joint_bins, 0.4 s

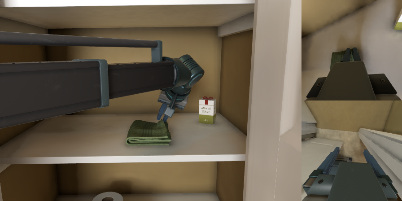R joints 0 153 189 0 -90 0, 793 -169 784, 0 0 -100, 0 -100 0, 80. L joints 51 181 181 -42 -67 39, 470 928 858, -24 69 -69, 94 -2 -35, 10. Torso joints 534. Camera 432 131 1065, 0 98 -18, 100 0 -1

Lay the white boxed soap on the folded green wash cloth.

128 128 128 128 128 128 255 128 122 122 123 143 136 95 128
